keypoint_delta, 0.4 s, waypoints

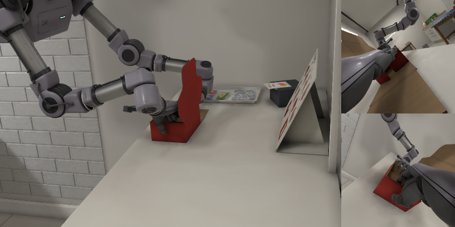R -60 537 1367, 10 95 30, 31 -31 90, 7, tips 15 31 123, 22 63 124, 5 43 71, -11 40 63, -27 38 57. L 5 595 1555, -21 81 -55, 37 59 72, 28, tips 51 -105 75, 30 -144 96, 5 -153 102, -20 -144 97, -44 -122 85. Base. Camera 588, -3 34 94, 100 8 0

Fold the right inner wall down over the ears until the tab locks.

R496502497504498506499503494t501510498i499489498m500500499r500500499l500500500 L495509499497499502502506507t499500500i499505506m500499499r500500500l501504505 B500500499
